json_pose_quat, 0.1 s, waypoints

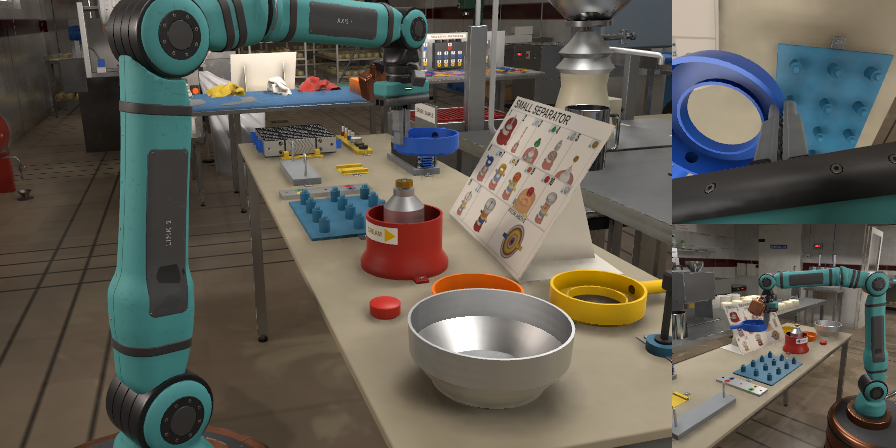R 672 107 188, 0 0 -100, -100 5 0, 2. Camera -234 -986 445, 53 79 -30, 83 -56 -3
{"arm": {"position": [0.672, 0.107, 0.188], "rotation": [0.001, -0.689, 0.725, 0.002], "gripper": 0.002}}

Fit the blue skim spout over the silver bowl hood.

{"arm": {"position": [0.573, 0.009, 0.204], "rotation": [0.000, -0.789, 0.615, 0.000], "gripper": 0.000}}
